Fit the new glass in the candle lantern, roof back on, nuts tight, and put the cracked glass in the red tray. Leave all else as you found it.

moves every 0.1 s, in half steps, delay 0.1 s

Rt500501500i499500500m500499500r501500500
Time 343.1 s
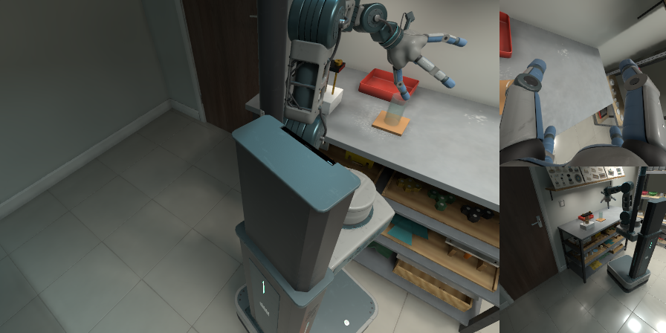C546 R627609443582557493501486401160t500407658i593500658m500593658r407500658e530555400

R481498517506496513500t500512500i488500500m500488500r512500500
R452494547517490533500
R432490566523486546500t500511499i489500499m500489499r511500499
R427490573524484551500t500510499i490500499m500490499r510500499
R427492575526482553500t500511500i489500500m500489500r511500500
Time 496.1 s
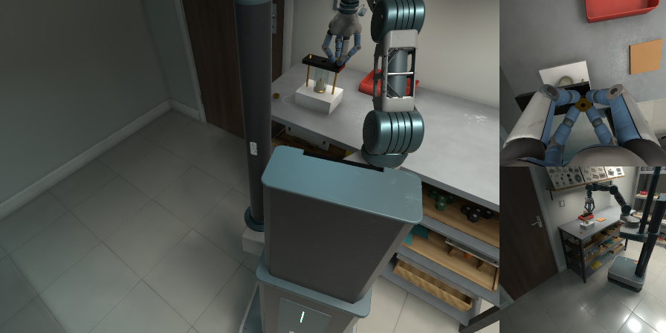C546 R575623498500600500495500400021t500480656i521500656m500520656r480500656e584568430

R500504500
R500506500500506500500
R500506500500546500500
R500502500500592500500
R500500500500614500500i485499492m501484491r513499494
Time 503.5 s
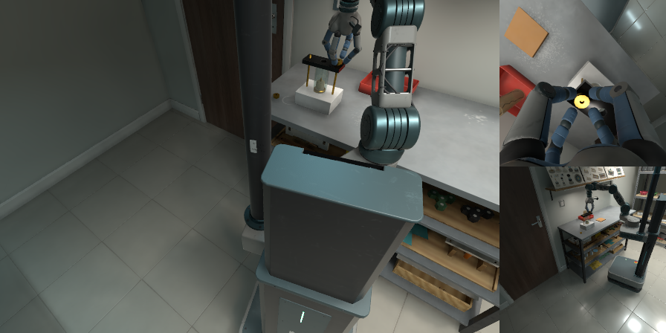C546 R575622499500600500417500555037t500472657i528500657m500528657r472500657e584566432

R498500500500388500500e489500516
R500500500500388500500
R500500500498388500500
R500500500498386500500e492498511
R500500500500386500500
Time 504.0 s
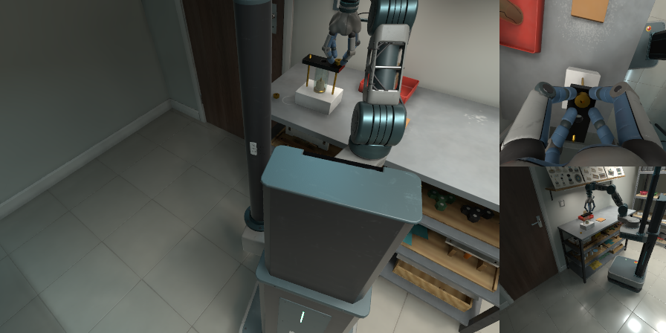C546 R575622499500600500410500457037t500472657i528500657m500528657r472500657e582566436

R500500498500386500500e502502500
R500500500500388498500
R502502500500388500500e502504498
R500506502500412500500
R500512498500454500500e512512498
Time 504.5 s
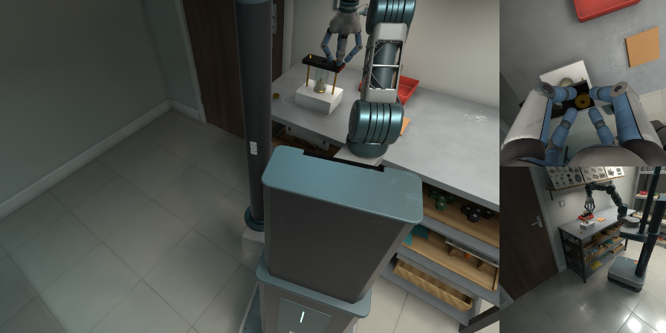C546 R575623499500600500491500400037t500472657i528500657m500528657r472500657e582566437

R500510500
hold
hold
hold
hold
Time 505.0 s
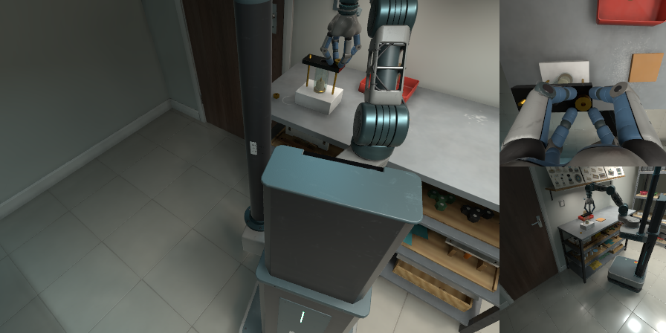C546 R575624499500600500512500401037t500472657i528500657m500528657r472500657e584568437

Rt500506500i495500500m500494500r506500500
Rt500502499i498500499m500498499r502500499
Rt500506497i490500496m500490496r510500496
Rt500505500i496500500m500495500r505500500
Rt500502501i498500501m500497501r503500501
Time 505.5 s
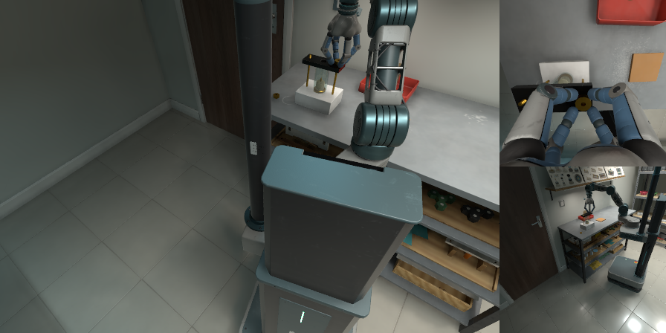C546 R575624499500600500511500401029t500476656i525500656m500524656r476500656e584568437

R500500500t500496502i503500502m500503502r497500502
Rt500502498i493500497m500493496r506500497
Rt500509494i484500491m500484491r515500491
Rt500517492i476500487m500476487r524500487
Rt500514494i478500489r522500489
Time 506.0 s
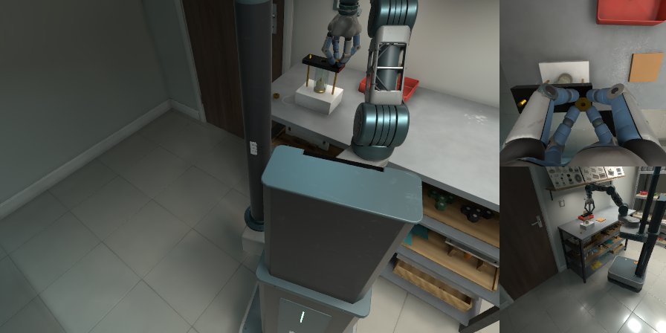C546 R575625498500600500511500401023t500479656i522500656m500521656r480500656e584568437

R500498500502508500500m500478489
R500498500502548500500
R500498500500592500500
R500500502500614500500
R500500502500618500500
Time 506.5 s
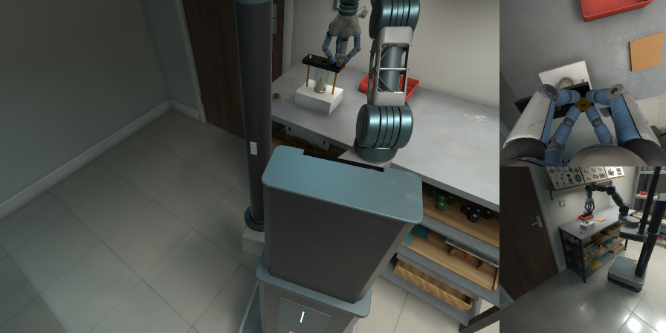C546 R575625499500600500478500402021t500480656i521500656m500520656r481500656e585568436

R502500500500618500500
R502500500500618500500
R502500500500618500500
R502500500500618500500
R502500500500618500500
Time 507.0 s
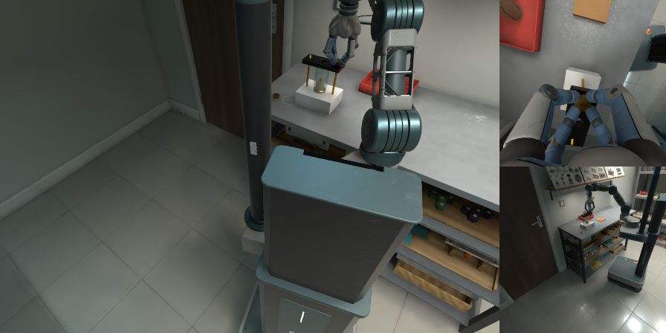C546 R575625499500600500403500474021t500480656i521500656m500520656r481500656e585568432

R502500500500616498500
R502500500500616498500
R502500500500618500500
R502500500500616500500
R502500498500614500500
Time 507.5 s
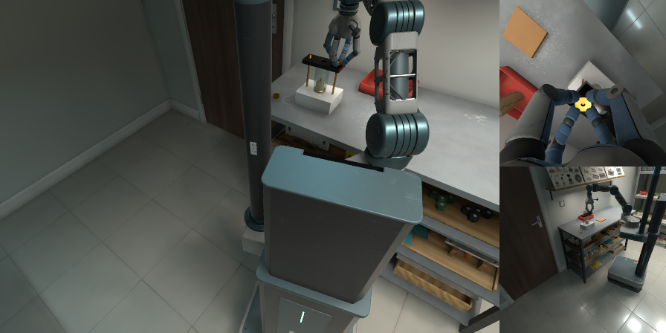C546 R575625499500600500431500573021t500480656i521500656m500520656r481500656e583568428

R500500498500614500500
R500500498500616500500e486512502
R500500498500616500500
R500500498500618500500
R500500498500618500500t500512494i478501488m500478488r521501488
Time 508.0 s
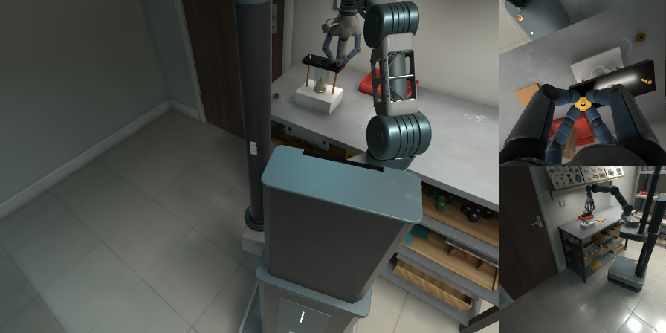C546 R575625498500600500530500595021t500480656i521500656m500520656r481500656e580569428

R500500498500616498500
R500500500500616498500
R498500500500618500500
R498500500500618500500
R498500500498618500500
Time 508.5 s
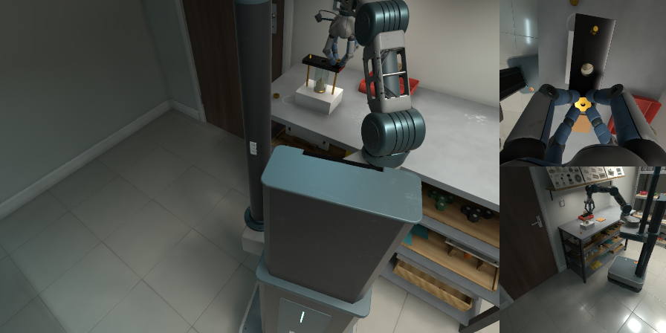C546 R575625498500600500598500519021t500480656i521500656m500520656r481500656e575569431

R498500500498618498500
R498500500500616498500
R498500502500616498500e486496514
R498500502498618500500e495498505
R498500502500618500500e498498502
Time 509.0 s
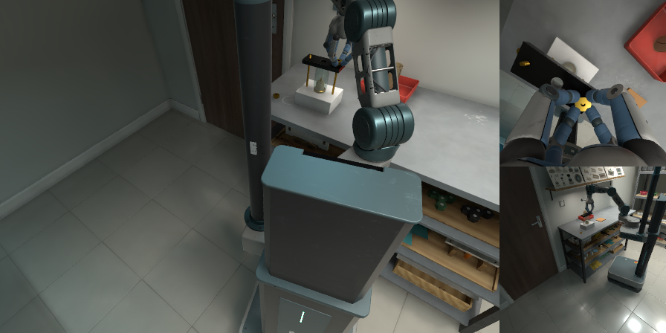C546 R575625498500600500563500422021t500480656i521500656m500520656r481500656e570569437

R500500502500618500500e497498504
R500500502500618500500e497500504
R500500502500612500500e497500504
R500500502500574500500
R500500500500530500500
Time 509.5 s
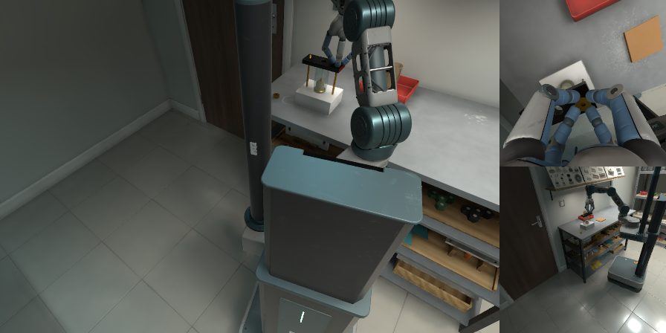C546 R575625499500600500462500407021t500480656i521500656m500520656r481500656e570569437

Rt500512495i478501488r521501488
Ri478501488r521501488
Ri478501488r521501488
Rt500507497i487501494m500487494r512501494
Rt500501500i499500500m500499500r501500500
Rt500498500i502500500m500502500r498500500
Rt500496500i504500500m500504500r496500500
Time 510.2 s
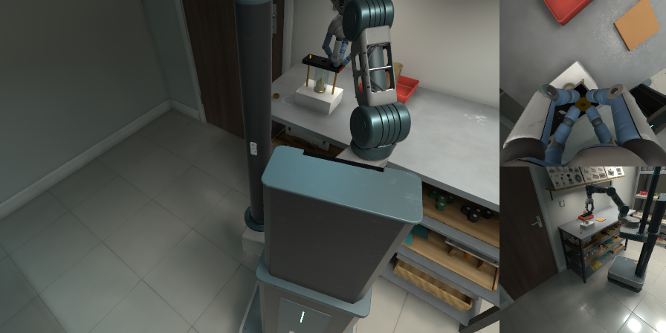C546 R575625499500600500450500413023t500479657i522500657m500521657r480500657e569569438

Rt500496499i504500499m500504499
Rr497500500
Rt500498500i502500500m500503500r496500500
Rt500498501i502500501m500503501r496500501
R502496500500478500500t500498501m500503501
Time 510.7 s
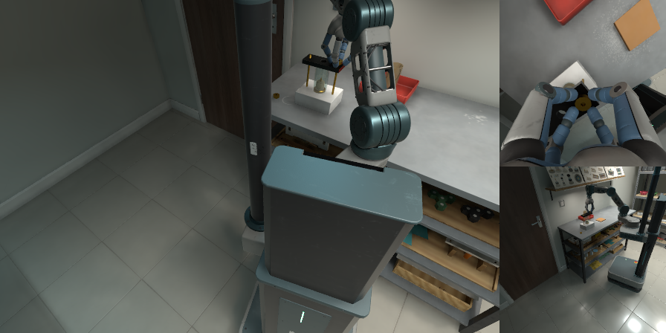C546 R575625499500600500450500413032t500474656i526500656m500525656r475500657e569569438

R502490500500434500500t500498501i502500501r497500501
R502486500500398500500
R500490500500384500500
R500494500502382500500e523496471
R500496500502382500500
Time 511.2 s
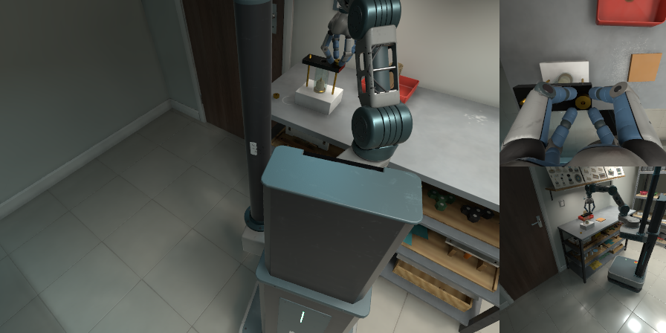C546 R575623499500600499523499403036t500472657i528500657m500528657r472500658e571566434

R500496498502382502500t500499500
R500496500500382502500
R500496500500384502500
R502496500502384502500
R502498500502384502500
